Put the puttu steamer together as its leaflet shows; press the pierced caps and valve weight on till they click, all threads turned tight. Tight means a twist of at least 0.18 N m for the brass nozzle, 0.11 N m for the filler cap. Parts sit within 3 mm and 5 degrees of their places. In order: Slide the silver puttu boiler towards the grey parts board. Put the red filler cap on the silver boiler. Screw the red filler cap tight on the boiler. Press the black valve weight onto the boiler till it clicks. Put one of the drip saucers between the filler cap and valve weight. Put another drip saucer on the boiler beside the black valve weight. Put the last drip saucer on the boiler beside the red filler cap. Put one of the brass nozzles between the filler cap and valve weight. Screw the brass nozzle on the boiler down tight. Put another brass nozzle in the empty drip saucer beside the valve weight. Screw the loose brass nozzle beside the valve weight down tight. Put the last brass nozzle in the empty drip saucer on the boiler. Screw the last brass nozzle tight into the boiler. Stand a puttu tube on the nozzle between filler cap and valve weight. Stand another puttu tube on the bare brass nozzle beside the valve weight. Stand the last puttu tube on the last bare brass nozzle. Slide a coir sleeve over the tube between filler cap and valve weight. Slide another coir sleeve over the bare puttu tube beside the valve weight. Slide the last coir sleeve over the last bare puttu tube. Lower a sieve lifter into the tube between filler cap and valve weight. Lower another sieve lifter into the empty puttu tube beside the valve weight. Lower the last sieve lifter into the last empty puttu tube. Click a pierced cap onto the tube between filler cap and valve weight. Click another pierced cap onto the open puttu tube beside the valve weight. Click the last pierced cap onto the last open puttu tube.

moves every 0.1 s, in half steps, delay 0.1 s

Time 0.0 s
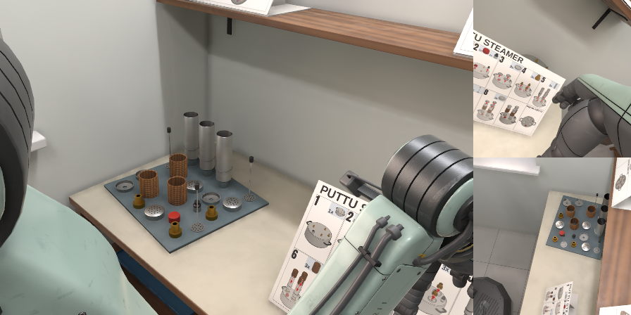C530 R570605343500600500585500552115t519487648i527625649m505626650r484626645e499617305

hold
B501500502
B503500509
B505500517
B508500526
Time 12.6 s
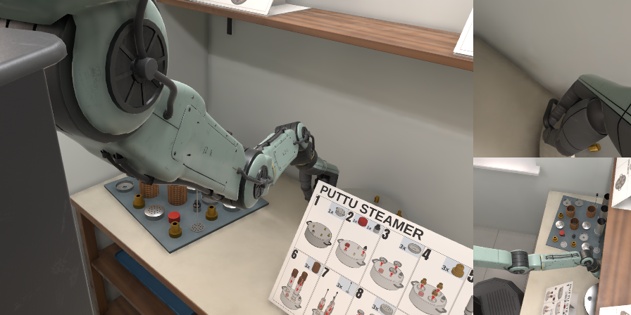C530 R560669491507599491576500565000t519546647i521569650m508554576r486551568e502592396

R431510548501494502500
R425508537501488502500
R420508522500482500500
R417508507500476500500
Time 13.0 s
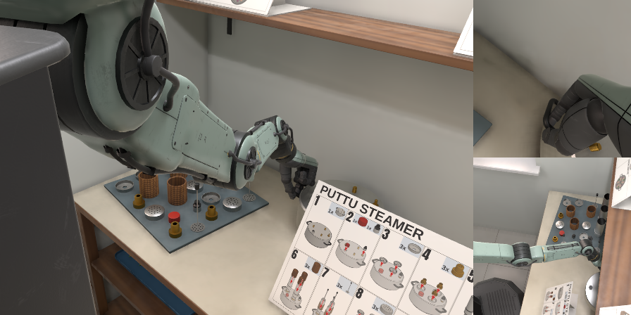C530 R547669499508599492573500568000t519545648i522569650m508554576r486551568e498587402

R420508492501470502500
R425508480501466502500
R437508473499468503500t505519493i504476490
R450508473498472501500
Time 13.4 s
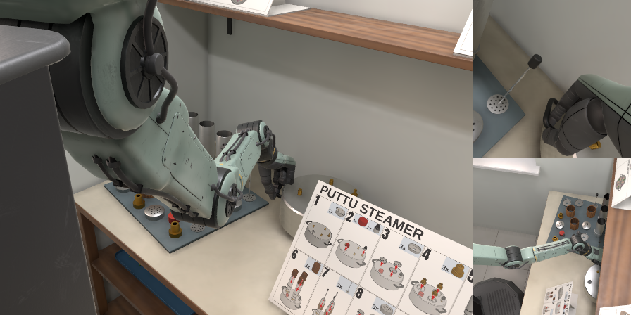C530 R532669497510599495556499583000t519546647i522569650m508554576r486551568e490600392

R472508486498484501500
R487508498499494503500
R495508503
hold
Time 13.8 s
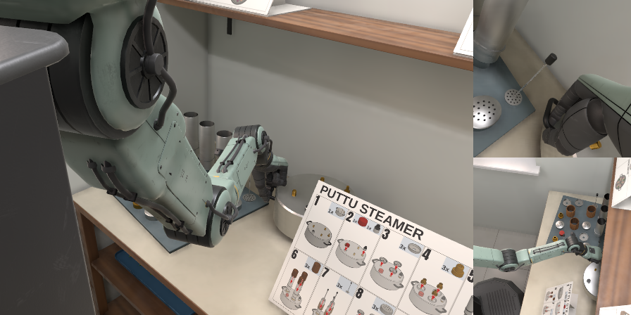C530 R528669494510599496548499588000t519546647i522569650m508554576r486551568e488605386

hold
R491508489498492501500
R489508472498484501500
R483508452498474501500t505517493i504476490
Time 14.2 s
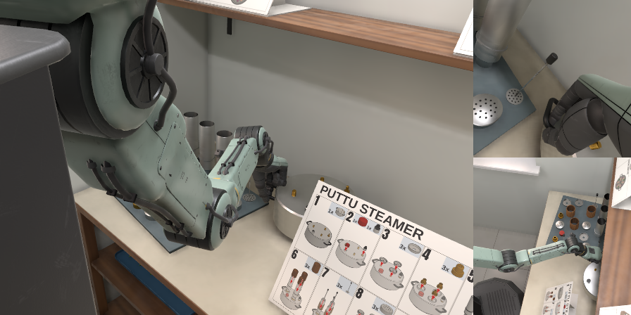C530 R528669494510599496544499590000t519546647i522570650m508554576r486551568e488606385

R479508438498462501500
R481508428498454501500
R482508423497450502500t505519493i505474489
R487508423497446502500t505521492i506472487
